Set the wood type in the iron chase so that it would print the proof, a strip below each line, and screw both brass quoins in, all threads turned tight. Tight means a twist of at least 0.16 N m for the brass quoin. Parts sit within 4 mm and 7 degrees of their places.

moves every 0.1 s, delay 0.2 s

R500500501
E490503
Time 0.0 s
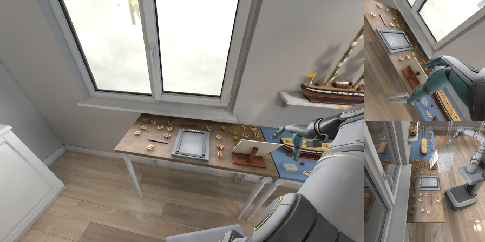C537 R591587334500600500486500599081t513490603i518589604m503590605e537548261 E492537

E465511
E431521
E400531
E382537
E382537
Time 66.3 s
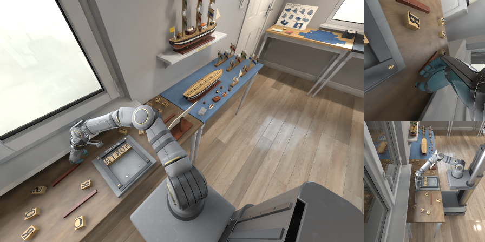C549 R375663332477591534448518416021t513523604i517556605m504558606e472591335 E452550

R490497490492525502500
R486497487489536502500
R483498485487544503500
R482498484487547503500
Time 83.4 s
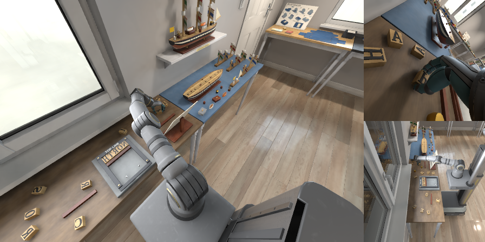C549 R462668420500600500589500545033t513516604i518562605m503563605e468602335 E452550

R496464485500507500500t501508499i500495499m500497500
R491465468500514500500t501509499
R485471452500520500500i500494499
R481482436500526500500
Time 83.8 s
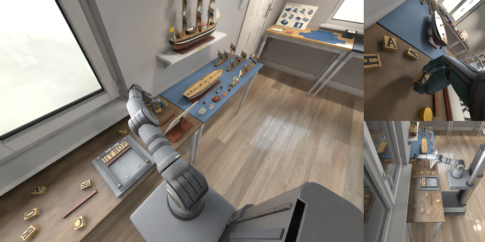C549 R462661418500600500590500543034t513516604i518562606m503563605e467596334 E452550

R478491425500531500500
R476497418499534500500m500497499e485473466
R475499416499535500500
R475500415499535500500t500508499i499495499
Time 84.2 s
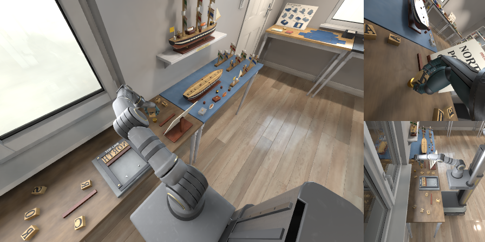C549 R455653397500600501599500513034t513516605i518562605m503563606e461585324 E452550

R475500415499535499500
R475500415499536499500
R476500416499535500500
R478500422499533500500
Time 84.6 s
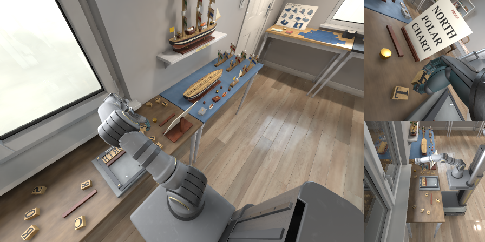C549 R447653370500600501597501474034t513516605i517562605m503563605e458577312 E452550

R480500431499529500500
R484500447498523500500
R489500464499516500500
R494500480499509500500
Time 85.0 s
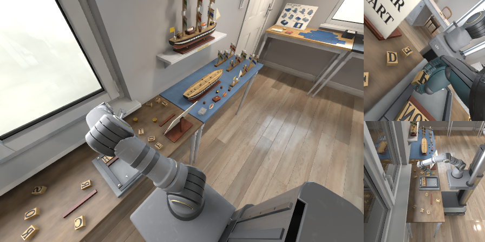C549 R440653345500600501581501442034t513516605i517562605m503563605e458570303 E452550

hold
hold
hold
hold
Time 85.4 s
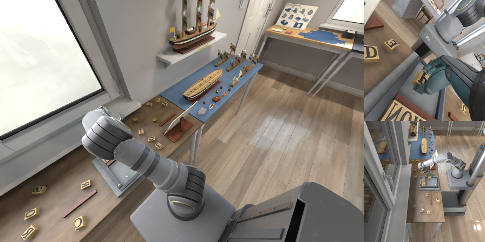C549 R437653338500600501575500434034t513516605i517562605m503563605e458568299 E452550

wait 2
R501513502499500501500
R502524503
R503528503499499501500
R503523503
R503515503
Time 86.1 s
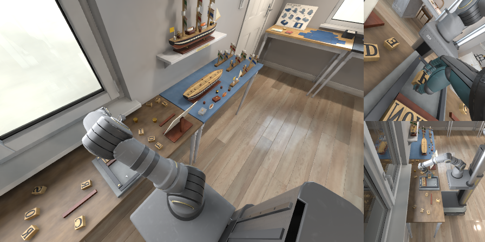C549 R438656338500600500575500433034t513516605i517562605m503563605e457570300 E452550

R503509504t500507499i500496500m500498500
R502505503t500502500i500499500m500499500
Rt500499500i500501500m500501500
Rt501498500i500501500m500501500
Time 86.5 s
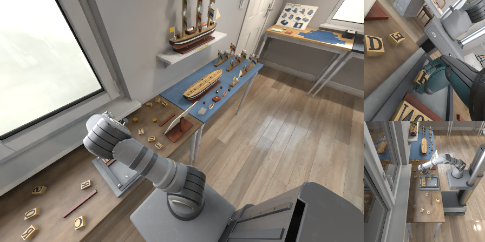C549 R438663339499600499575500434034t513516605i517562605m503563605e455573302 E452550

Rt501498500i500502500m500502500
Rt501498500i500503500m500503500
Rt500497500i500504500
Rt500498500
Ri500503500
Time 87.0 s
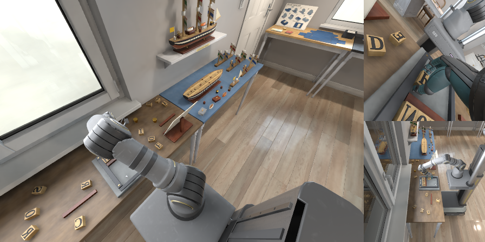C549 R439664339499600499575500434039t513513605i517564606m503565606e455573302 E452550

hold
hold
Ri501501500
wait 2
R501486501
R500474500501499499500t500497500i501503500m500503500
R497471497501495499500t500498500
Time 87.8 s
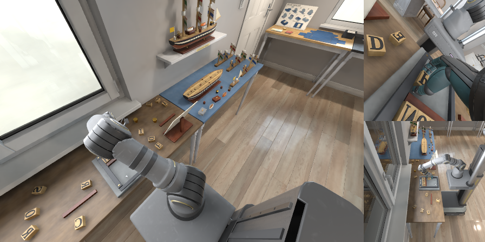C549 R439663339499600499575500434043t513511605i517568605m503567606e455573302 E452550

R491478493501487499500i500501500
R481489486500474500500
R471495479500460500500
R461499471500447500500i500499500
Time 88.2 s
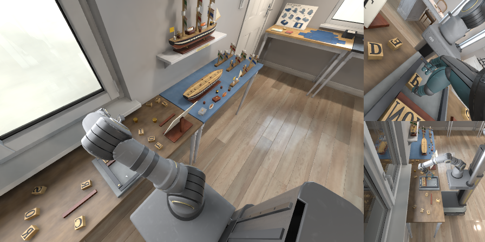C549 R437655338500600501580500440047t513510605i518570605m503569606e457569299 E452550

R454499466500438500500
R450500464500432500500
R449500463500430500500
R449500463500430500500
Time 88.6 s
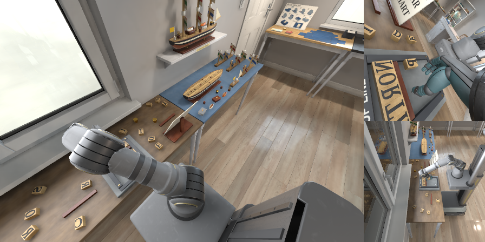C549 R424655329500600500600500496047t513509605i518569606m503569606e455569291 E452550

R450499462500430500500
R450499463500430500500
R450499462500430500500
R449500463500430500500
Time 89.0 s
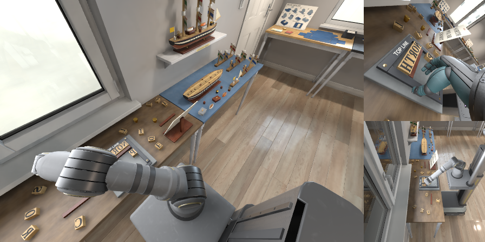C549 R408655316500600500572500569047t513509605i518569606m503569606e455569279 E452550

R449499463500430501500
R450500463500430501500
R450499463500431501500
R450500463500430500500
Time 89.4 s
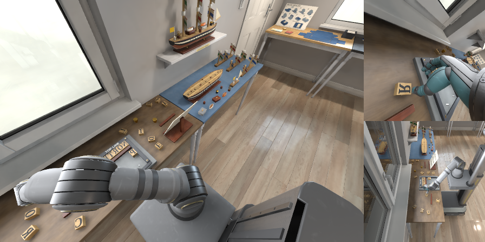C549 R391655304501600500500500600047t513509605i518569606m503569606e459566273 E452550

R450500464499430500500
R450500464499430500500
R450501465499430500500
R449503464499430501500
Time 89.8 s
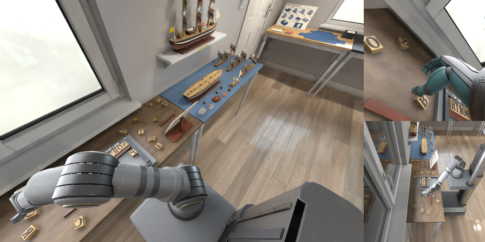C549 R374655291502600501428501569047t513509605i518569606m503569606e460564274 E452550

R449505465498431501500
R451504470498436502500
R456502476497444502500
R467502486497458502500
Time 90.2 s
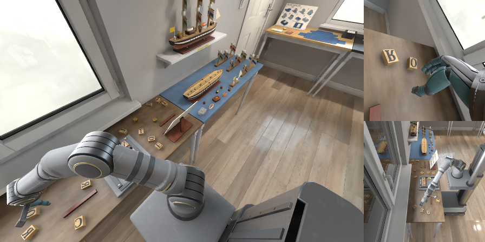C549 R358657277503600503400503496047t513509605i518569606m503569606e453572290 E452550

R479504493497471501500
R490504498498484501500
R496502500
hold
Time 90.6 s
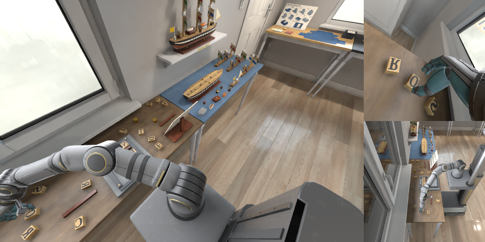C549 R347658271500600501413501450047t513509605i518569606m503569606e445595299 E452550

R500499501499500500500
hold
hold
hold
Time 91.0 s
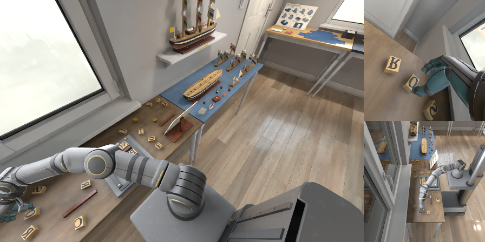C549 R346659271500600501415500447047t513509605i518569606m503569606e444599298 E452550

hold
hold
R501499501
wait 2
R503508501
R504517500
R504526500
R503528500
R502521501
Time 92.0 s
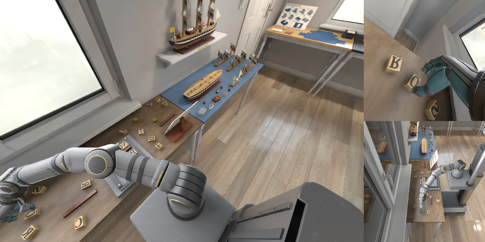C549 R347661271500600500415500447047t513509605i518569606m503569606e444599299 E452550

R501510501t500503500i500497500m501497500
Rt500505500i500495500m501494500
Ri500495500
Rt500504500i500495500m500494500
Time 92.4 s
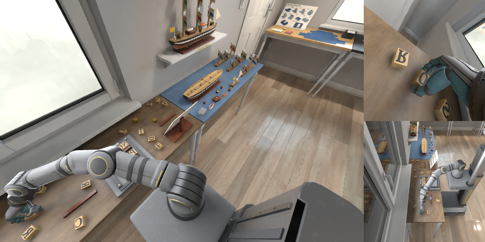C549 R347668271500600500415500447046t513510605i518569606m503569606e443602299 E452550

Rt500504500i500496500
Rt500506499i500496499m500497499
Rt501516497i500490498m500495498
Rt501524493i499486496m500492497
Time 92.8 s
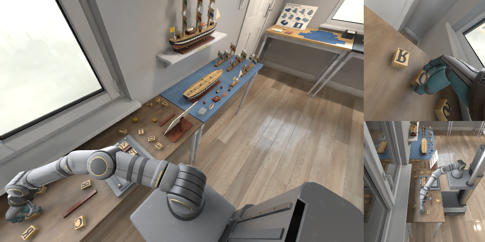C549 R347668271500600500415500447036t513514605i518563606m504562606e443603299 E452550

Rt501520495i499488497m500493498
Rt501518496
Rt501515497i500489498
Rt501513498i500491499m500494499
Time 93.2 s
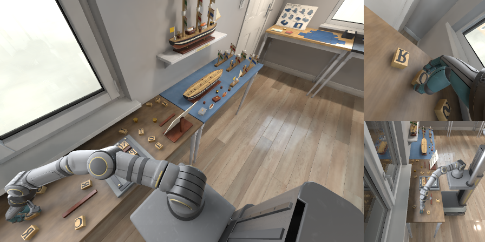C549 R347668271500600500415500447033t513516604i517562605m504562605e443603299 E452550

R501498501t501511498i500492499m500495499
R501490501t500510498i500494499m500496499
R502481501t500508499i500495499m500497499
R506470505500497500500t500507499i500496499
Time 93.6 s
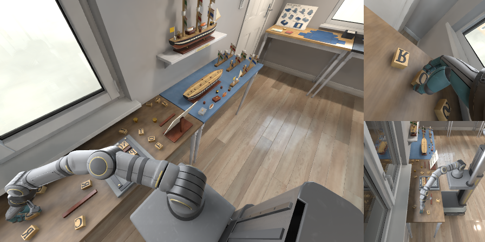C549 R347668271500600500415500447033t513516605i518561605m503562605e443603299 E452550

R514464510500492500500t500506499
R528465522500483500500t500507499e518478537
R543471531499473500500t500509498i500495499
R558482542499464500500t501511498i500494499
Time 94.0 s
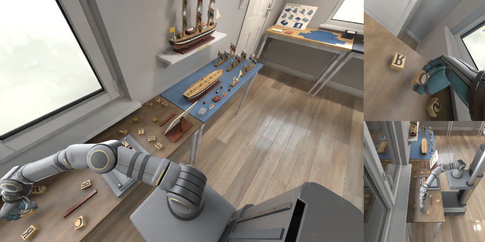C549 R350659273500600500418500443034t513515605i518561605m503562605e445597302 E452550

R568490549499458500500t501512498m500496499
R573496553500455500500t501513498i500493499
R575498554500453499500m500495499
R576499554500453499500
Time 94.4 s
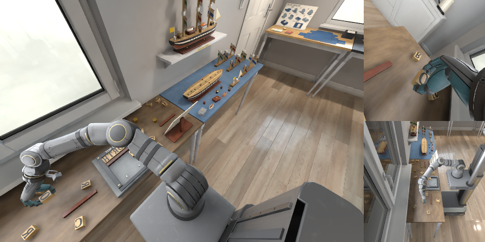C549 R368654286500600500446500416034t513515604i518561605m503562605e454593319 E452550

R576499554499452499500t501512498e533506530
R576500554499453499500t501511498e532504526
R576500554499452499500t501510499i499493499m500496499e531502522
R575500554500453499500i499494499e532499519
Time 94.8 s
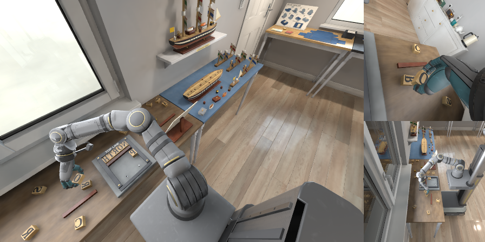C549 R392653303499600501496500400033t513516604i518562605m503562605e467593332 E452550

R575499554500453499500t500509499e532497517
R570499550500456498500i500495499
R562499545500461498500t500508498m500497499
R547500534500470498500t500507499i500496499
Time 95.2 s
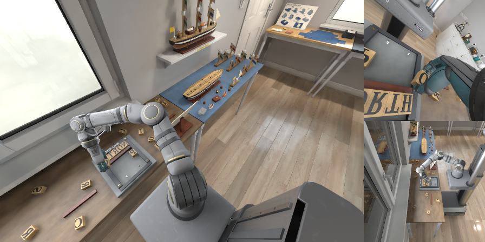C549 R416653321498600500547501411034t513515605i517562605m503562605e478593339 E452550

R533500524500480499500
R518500513500489499500t500510498i500495499
Rt500512498i500493499m500496499
Rt500513498
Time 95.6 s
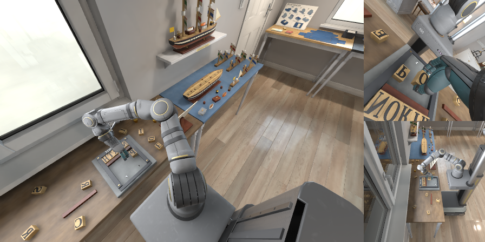C549 R432653332499600500573500431034t513515605i517561605m503561605e486591342 E452550

hold
Rt501512498
Rt501511498
Rt501510498
Ri500494499
Rt500509499
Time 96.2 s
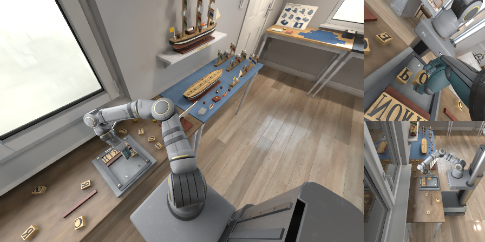C549 R433653333500600500574500433033t513515604i518562605m503562605e487590342 E452550

hold
Rt500510498
hold
hold
hold
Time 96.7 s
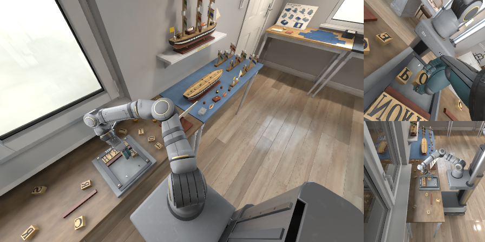C549 R433653333500600500574500433034t513515604i518561605m503562605e487590342 E452550

Rt501511498i500493499m501496499
R500500500t501512498
hold
hold
R500513500500499500500
